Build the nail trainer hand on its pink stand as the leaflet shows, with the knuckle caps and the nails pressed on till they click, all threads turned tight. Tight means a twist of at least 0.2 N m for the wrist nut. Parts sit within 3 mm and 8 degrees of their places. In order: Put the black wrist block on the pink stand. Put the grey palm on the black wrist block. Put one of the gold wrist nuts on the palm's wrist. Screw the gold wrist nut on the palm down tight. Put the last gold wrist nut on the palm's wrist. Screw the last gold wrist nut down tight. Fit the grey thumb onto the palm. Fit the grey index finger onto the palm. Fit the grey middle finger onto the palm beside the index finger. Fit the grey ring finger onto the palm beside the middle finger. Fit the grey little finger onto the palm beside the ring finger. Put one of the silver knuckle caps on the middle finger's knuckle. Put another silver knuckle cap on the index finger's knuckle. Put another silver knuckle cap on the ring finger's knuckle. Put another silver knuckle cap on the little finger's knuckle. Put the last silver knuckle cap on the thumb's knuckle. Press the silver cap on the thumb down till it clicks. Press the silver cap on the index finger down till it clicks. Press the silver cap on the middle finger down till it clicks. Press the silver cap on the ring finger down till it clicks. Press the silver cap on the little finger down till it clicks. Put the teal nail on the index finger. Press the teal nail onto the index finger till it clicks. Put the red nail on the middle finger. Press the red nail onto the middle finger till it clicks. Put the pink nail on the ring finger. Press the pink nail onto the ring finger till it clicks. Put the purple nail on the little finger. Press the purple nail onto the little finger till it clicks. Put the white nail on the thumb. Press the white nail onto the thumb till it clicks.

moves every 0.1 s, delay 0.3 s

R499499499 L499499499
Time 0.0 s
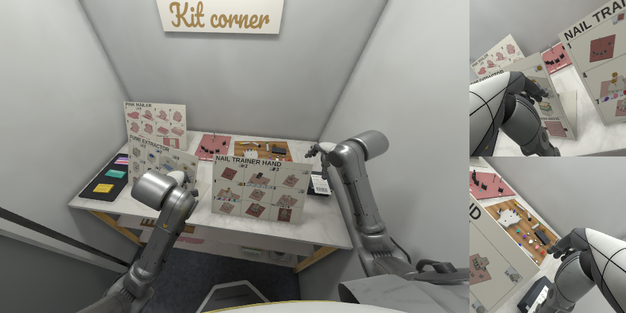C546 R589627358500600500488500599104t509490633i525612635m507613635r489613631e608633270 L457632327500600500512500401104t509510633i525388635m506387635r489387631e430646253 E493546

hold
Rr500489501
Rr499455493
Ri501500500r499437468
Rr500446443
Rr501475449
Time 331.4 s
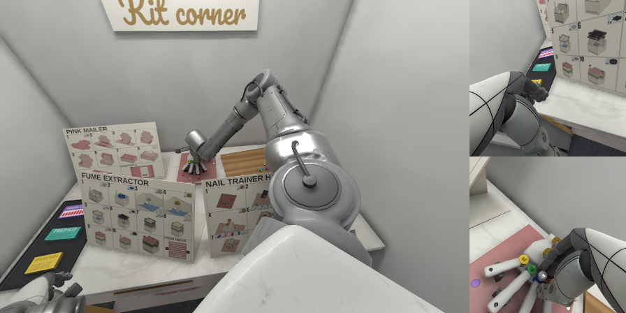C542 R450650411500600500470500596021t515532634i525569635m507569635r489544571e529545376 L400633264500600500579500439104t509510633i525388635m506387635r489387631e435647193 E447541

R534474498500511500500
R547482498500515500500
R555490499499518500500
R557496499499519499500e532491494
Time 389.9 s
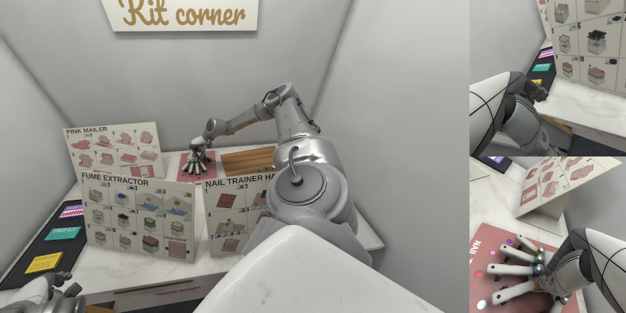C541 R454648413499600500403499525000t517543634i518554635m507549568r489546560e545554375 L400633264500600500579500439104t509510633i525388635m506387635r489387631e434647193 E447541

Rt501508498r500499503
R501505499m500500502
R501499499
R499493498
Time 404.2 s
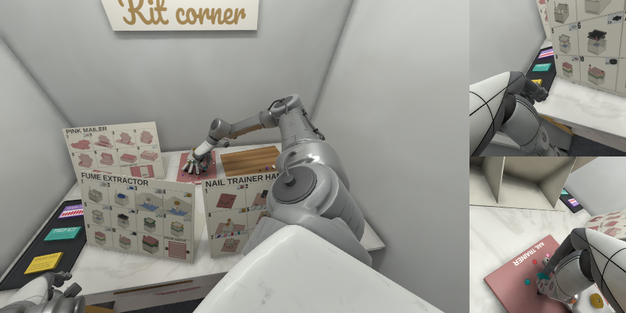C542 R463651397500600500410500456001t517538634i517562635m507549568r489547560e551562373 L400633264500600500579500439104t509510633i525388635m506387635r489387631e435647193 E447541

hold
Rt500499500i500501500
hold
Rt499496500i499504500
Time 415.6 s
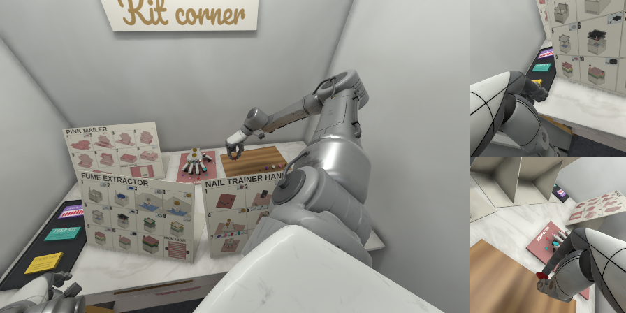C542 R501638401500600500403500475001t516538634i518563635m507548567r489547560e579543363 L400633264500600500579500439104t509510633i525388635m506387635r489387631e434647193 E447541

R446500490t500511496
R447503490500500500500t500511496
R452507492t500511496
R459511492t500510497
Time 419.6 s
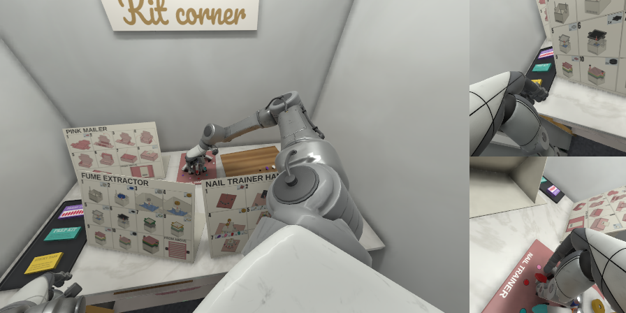C542 R454650391500600500402500481009t516532634i517569635m507546576r489543569e550560374 L400633264500600500579500439104t509510633i525388635m506387635r489387631e435647193 E447541

hold
Rt500501501i500499501
Rt501503501i500497501
Ri500496500
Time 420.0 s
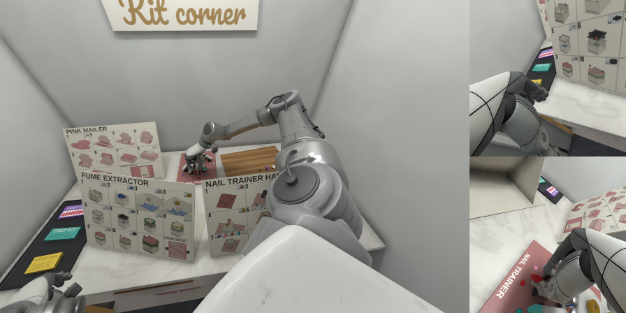C542 R453648392500600500402500481006t516535634i517567635m506547580r489543571e550559374 L400633264500600500579500439104t509510633i525388635m506387635r489387631e435647193 E447541

Rt501505500i500494500
Rt501505500i501494500
Rt501505500i501495500
Rt501505500i501494500
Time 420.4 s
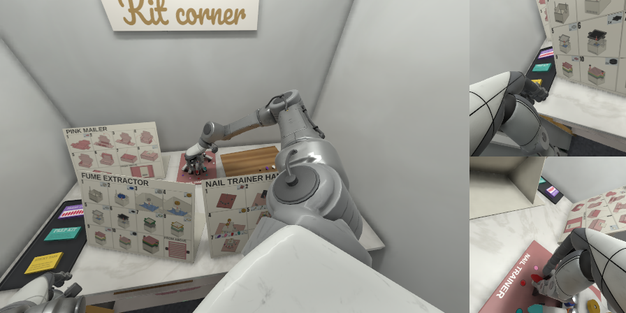C542 R453648392500600500402500481003t516537635i517564636m506547580r489543571e550559374 L400633264500600500579500439104t509510633i525388635m506387635r489387631e435647193 E447541

Rt501505500i500495500
R500500499t500503499i500496499
R500504499t501508497i501491497m500500498r500500498
R500506499t501507498i501494498m500500496r500500497
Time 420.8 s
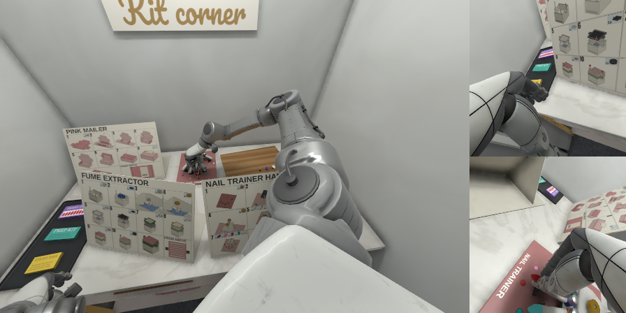C542 R453648392500600500402500481000t517543635i518558636m506547580r489543571e550559374 L400633264500600500579500439104t509510633i525388635m506387635r489387631e435647193 E447541

R500507498t501505499i500499500
R501506498t501506499i500499500m500500499r500500499
R501507498m500500502r500500501
R500508499t502513496i502491497m501500500r500501500
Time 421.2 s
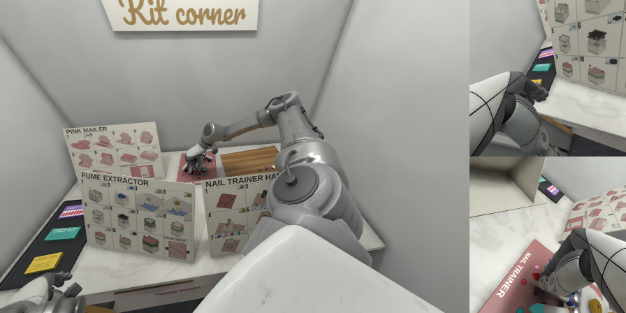C542 R453650393500600500402500481000t517542635i518554635m506547577r489543569e549560374 L400633264500600500579500439104t509510633i525388635m506387635r489387631e435647193 E447541

Rt502513496m500500497r500501497
Rt501511497i501493498r500500497
Rt501507498i500497499r500500498
Rt501505499i500499500m500500501r500500501
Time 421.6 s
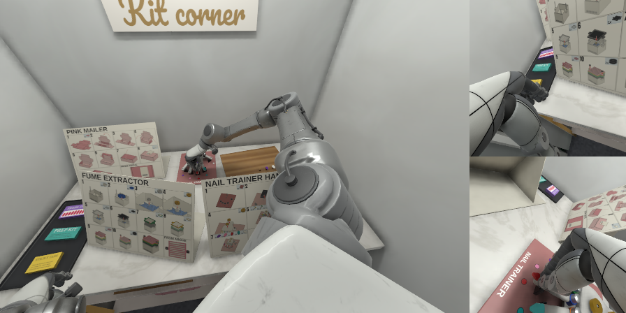C541 R453650393499600500402499481000t517543635i519554635m507547577r489544569e549561375 L400633264500600500579500439104t509510633i525388635m506387635r489387631e434647193 E447541

R501503498t501503499i500501500m500500503r500500503
R501496498t501508498i500496499m500500504
R500489498t502514496i502489496m500500499r500500499
R500482498t502515495i502487495m500500497r500500497
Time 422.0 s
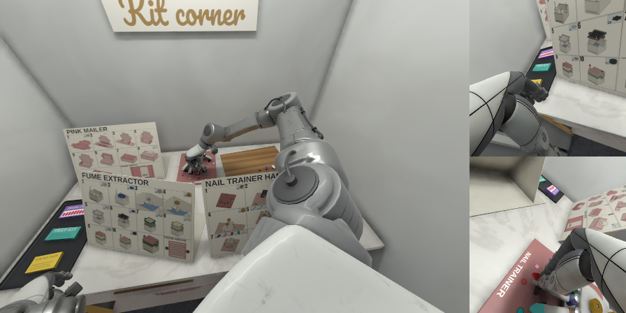C541 R453650393500600500402500481000t517543635i518555635m506547575r489544567e548561375 L400633265500600500579500439104t509510633i525388635m506387635r489387631e434647194 E447541

R509477499t501511496i502489496
R522475502t500501498i500498499m500500501r500500501
R535478505t498490499i498511500m500500505r500500505
R545485507500499500500t498487500i498516501m500500506
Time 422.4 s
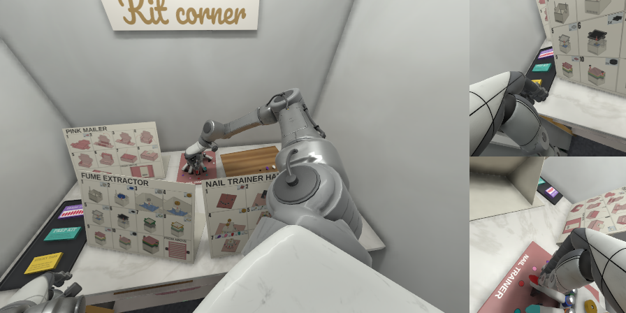C542 R454645392500600500402500481000t518545635i518556636m506547575r489544566e550558374 L400633264500600500579500439104t509510633i525388635m506387635r489387631e435647193 E447541

R551492509i498512500m500500502
R552496509m500500501
R552498508499499500500
R553499508m500500501
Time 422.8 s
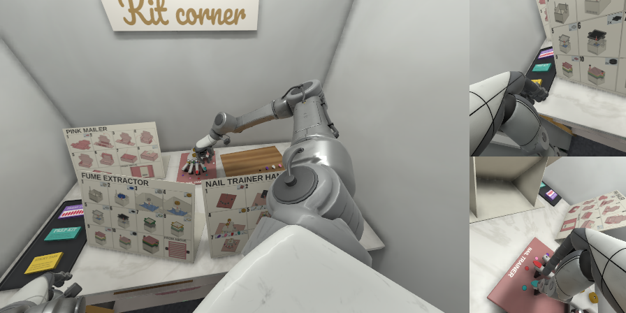C542 R469638395499600501402500480005t516535634i517567636m507547580r489544570e561551371 L400633264500600500579500439104t509510633i525388635m506387635r489387631e435647193 E447541

R553500509500499499500
R553500508500499499500
R552500508
R552499509500499500500
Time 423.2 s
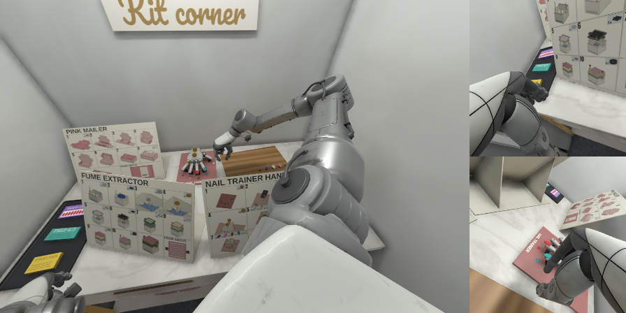C542 R491637399499600500402499479010t515532635i516569636m507547580r489544571e575546365 L400633264500600500579500439104t509510633i525388635m506387635r489387631e434647193 E447541

R552499509
R552499508500499499500
R553500508500499499500
R553500508
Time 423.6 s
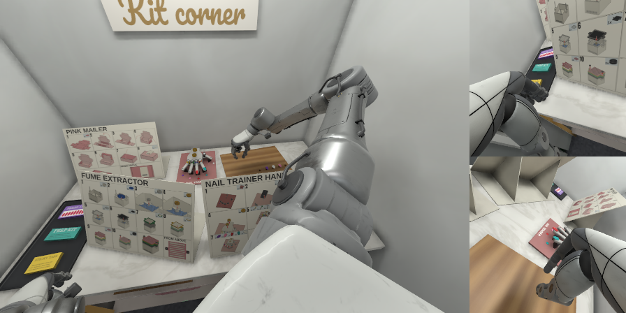C542 R513637404499600500403499478010t515532635i516569636m507547580r489544571e583539360 L400633264500600500579500439104t509510633i525388635m506387635r489387631e434647193 E447541

R553500508500499500500
R552500508
R552501508500499499500
R552504508
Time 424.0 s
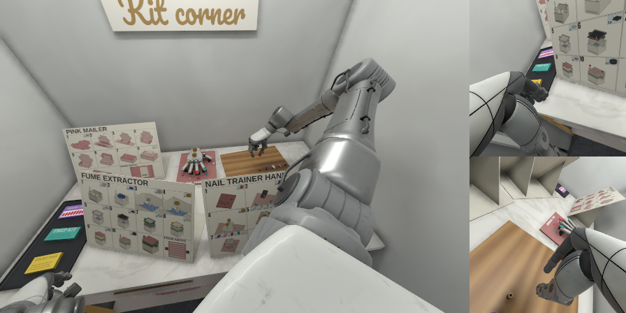C542 R535637408499600500403499477010t515532635i516569636m507547580r489544571e587534356 L400633264500600500579500439104t509510633i525388635m506387635r489387631e434647193 E447541

R548509507500499499500
R541515506
R529518504
R517518502
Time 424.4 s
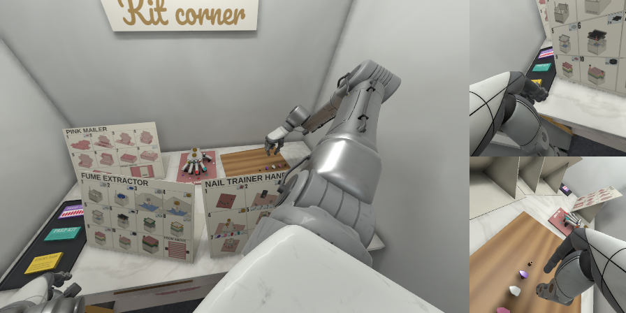C542 R557639412499600500403499475010t515532635i516569636m507547580r489544571e589535355 L400633264500600500579500439104t509510633i525388635m506387635r489387631e434647193 E447541

R507513500501499499500
hold
hold
hold
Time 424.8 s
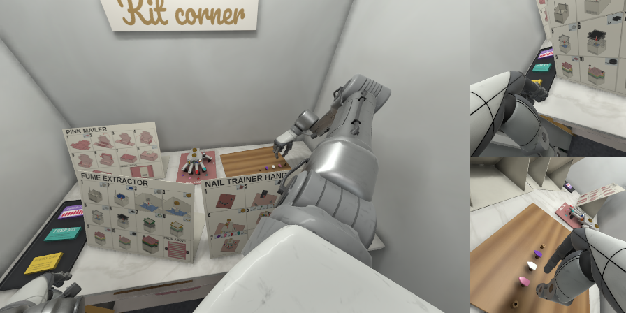C542 R568646414499600500403499474010t515532635i516569636m507547580r489544571e589543356 L400633264500600500579500439104t509510633i525388635m506387635r489387631e434647193 E447541

hold
R500503495500501500500
R501507492500502500500
R501511490500503500500
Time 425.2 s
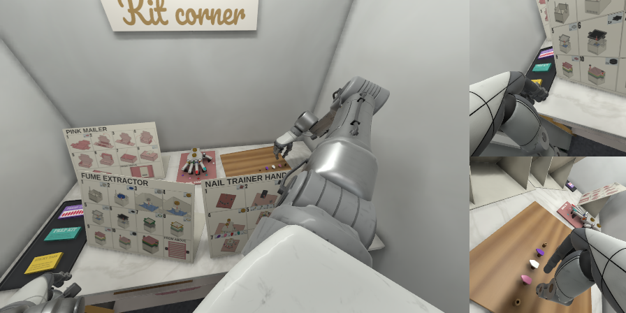C542 R568647414500600500403500474010t515532635i516569636m507547580r489544571e589544357 L400633264500600500579500439104t509510633i525388635m506387635r489387631e434647193 E447541

R501514490500503500500e498504502
R501517493500502500500
R499516497500501500500
R500513498
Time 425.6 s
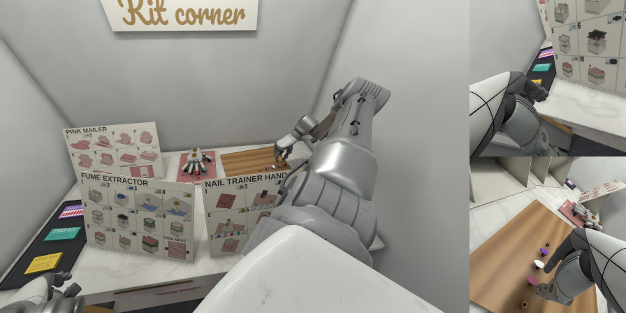C542 R568651411500600500403500477010t515532635i516569636m507547580r489544571e590544356 L400633264500600500579500439104t509510633i525388635m506387635r489387631e434647193 E447541

R501508499
R500504498
R500500498
hold
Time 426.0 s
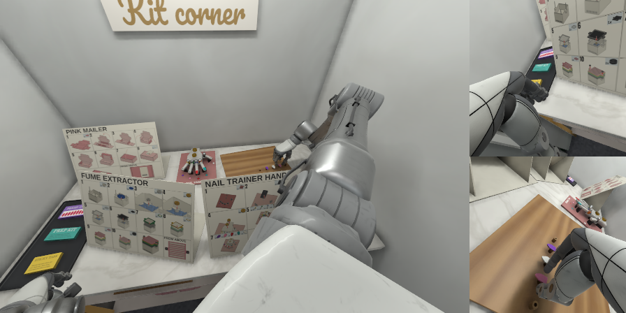C542 R568658410500600499402500478010t515532635i516569636m507547580r489544571e589548357 L400633264500600500579500439104t509510633i525388635m506387635r489387631e434647192 E447541

hold
Rt500503500i500497500
R500499499t501506500i501494500
Ri501494500
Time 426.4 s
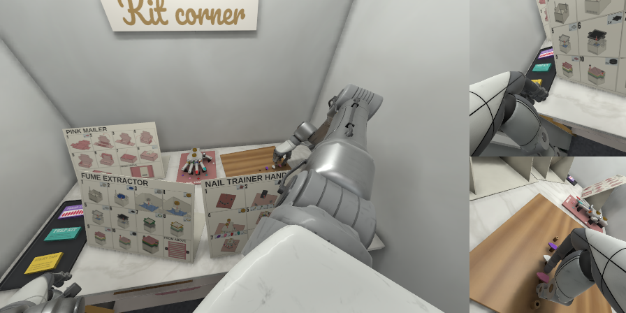C542 R568658410500600500402500478010t515532635i516569636m507547580r489544571e589549357 L400633264500600500579500439104t509510633i525388635m506387635r489387631e434647193 E447541

Rt501506500i501494500
Rt501505500i501494500
Rt500504499i500496499
Rt501508497i501492497m500500497r500500498
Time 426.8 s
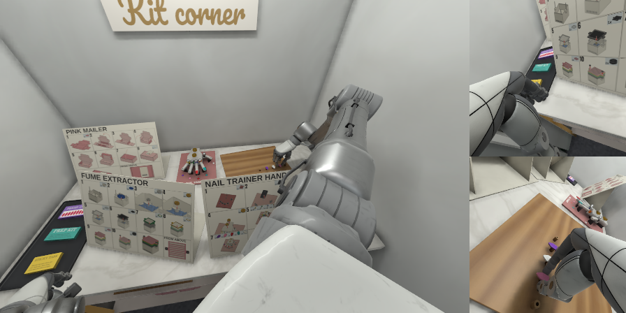C542 R568659410500600500402500478003t516536635i517564636m507547580r489544571e589549357 L400633264500600500579500439104t509510633i525388635m506387635r489387631e434647193 E447541

Rt501512496i502488495r500500497
R500498499t501512496m500500496r500500497
R500491498t501513496i502487496m500500497r500500497
R500482498t501513496m500500497r500500497
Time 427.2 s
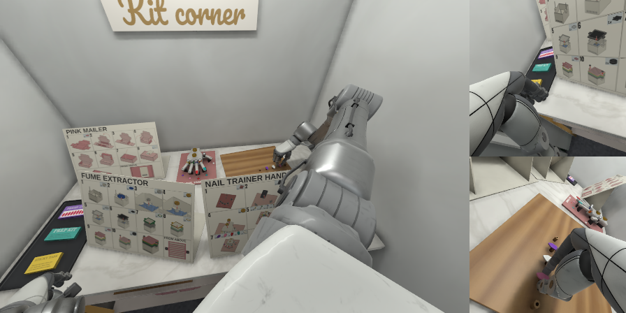C542 R568658410500600500402500478001t516538635i517563636m507547579r489544570e589549357 L400633264500600500579500439104t509510633i525388635m506387635r489387631e434647193 E447541

R497471498500501500500t501512496m500500497r500500497
R491463498t501512496m500500497r500501497
R476462496500502500500t501512496m500500497r500501497
R463468493500502500500t501512496m500500497r500501497
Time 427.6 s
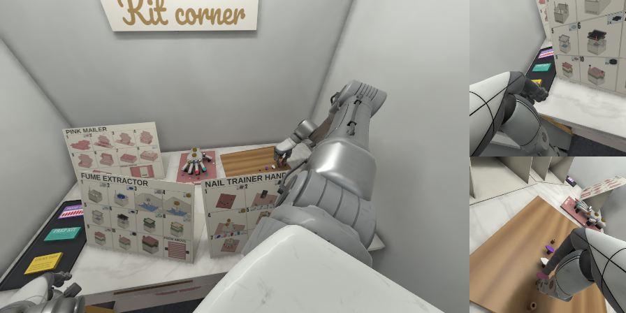C542 R568654410500600500402500478001t516538634i517562636m507548575r489544566e589546357 L400633264500600500579500439104t509510633i525388635m506387635r489387631e434647193 E447541

R453477493500503500500t501512496m500500497r500501497
R448486493500503501500t501512496m500500497
R446492492500503501500t501512496m500500497r500501499
R446496492500502501500t501512497m500501498
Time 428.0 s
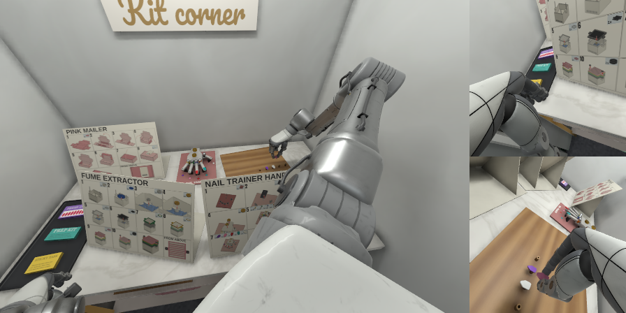C542 R557640409501600500402501481001t516538634i517562636m507548571r489545562e589533354 L400633264500600500579500439104t509510633i525388635m506387635r489387631e434647193 E447541

R446498492500502501500t501512497
R445498492500503501500t501512496
R445498491500503501500t501513496
R446498492500503501500t501513496
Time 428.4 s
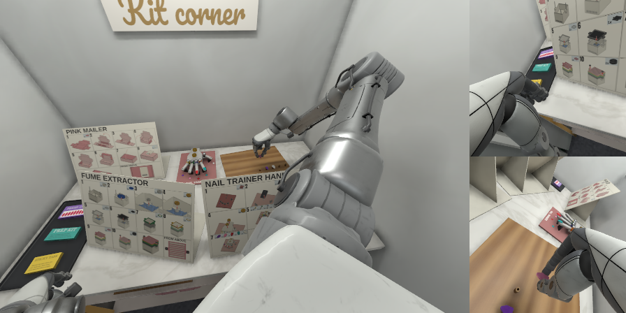C542 R534638406501600500401501485001t516538634i517562636m507548568r489546561e588531354 L400633264500600500579500439104t509510633i525388635m506387635r489387631e434647193 E447541

R446499492t501512496
R445498492500502500500t501512496
R445498492500503500500t501512496
R445498492500503501500t501512496
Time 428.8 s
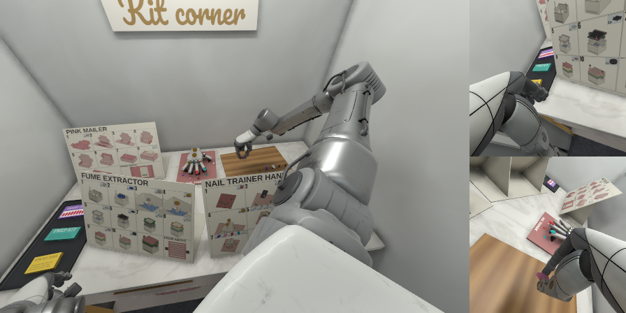C542 R511638403500600500401500489001t516538634i517562636m507549568r489546561e585537358 L400633264500600500579500439104t509510633i525388635m506387635r489387631e434647193 E447541

R446498492501503501500t501512496
R446498492501503501500t501512496
R446498491500503500500t501512497
R446499491500502500500t501512497e461509515
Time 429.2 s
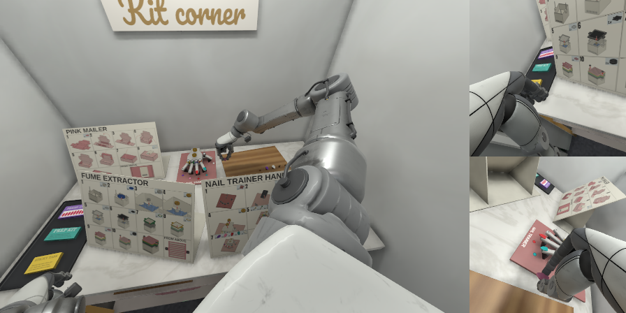C542 R488638400501600499400500493001t516538634i517562636m507549568r489546561e577545364 L400633264500600500579500439104t509510633i525388635m506387635r489387631e434647193 E447541

R445500492500502501500t501512497e457508514
R446502492501503501500t501513496e456509512
R452507492501503500500t501513496
R460511493501502500500t501513496
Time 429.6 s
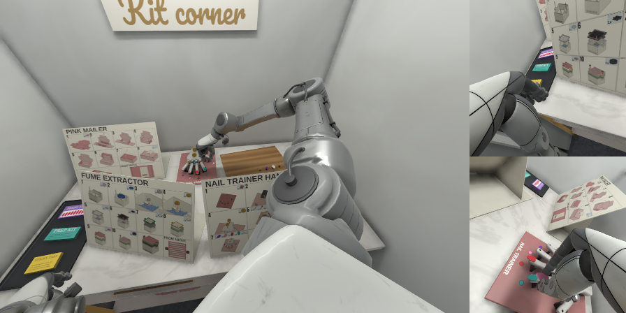C542 R465638398501600500400501496001t516538635i517562636m507549568r489546561e563549371 L400633264500600500579500439104t509510633i525388635m506387635r489387631e434647193 E447541

R473514495t501512496
R486514497501501500500t501512496
R495508498t501512496
R499501498500501501500t501512496
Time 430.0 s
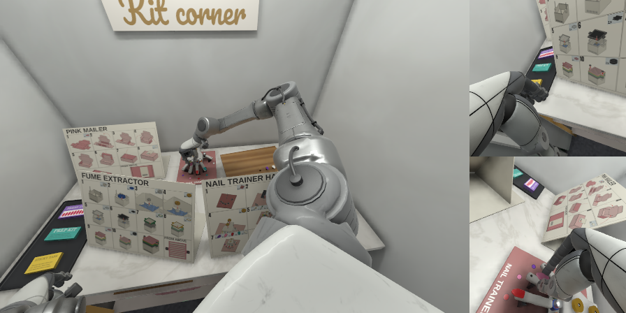C542 R446642395501600500400501500001t516538635i517562636m507549568r489546561e546553375 L400633264500600500579500439104t509510633i525388635m506387635r489387631e435647193 E447541

Rt501512496
Rt501512496
R500500498t501512496
R501505494501503500500t501512496
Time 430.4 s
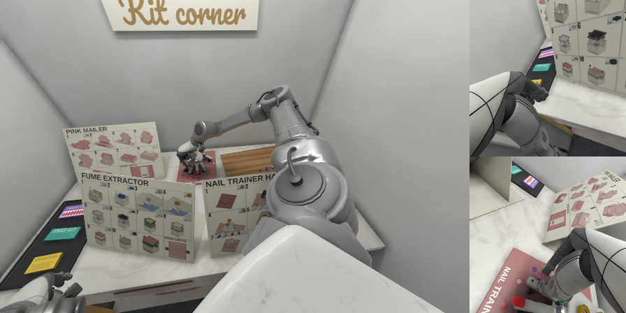C542 R443645395500600500400500501001t516538634i517562636m507549568r489546561e542556375 L400633264500600500579500439104t509510633i525388635m506387635r489387631e435647193 E447541

R501510489501506500500t501512496
R501509491t501512497
R500506495t501512497
R501505498t501512497
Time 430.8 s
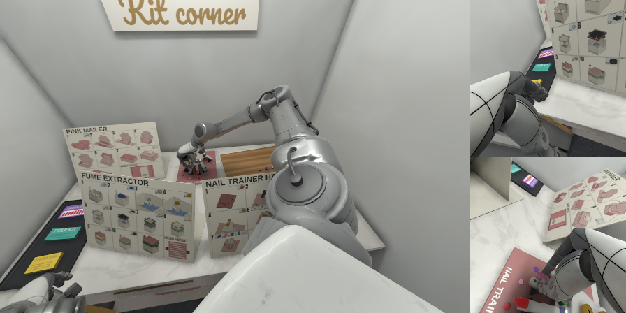C542 R444647394500600500400500504001t516538634i517562636m507549568r489546561e542556375 L400633264500600500579500439104t509510633i525388635m506387635r489387631e435647193 E447541

R501505499t501513496
R501503499t501513496
Rt501513496
Rt501512496
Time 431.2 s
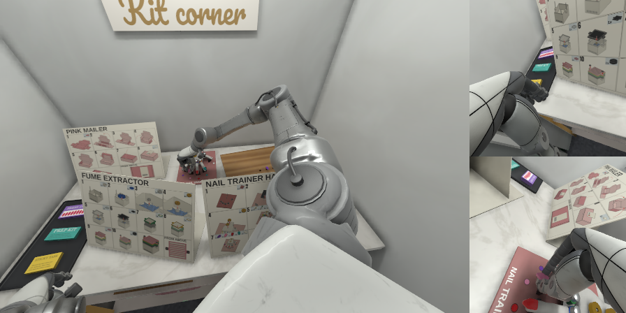C542 R444650392500600500400500506001t516538635i517562636m507549568r489546561e541556375 L400633264500600500579500439104t509510633i525388635m506387635r489387631e435647193 E447541

Rt501512496
R500499499500501500500t501512496
R499500499t501512496
R498500498500501500500t501509498i502490497
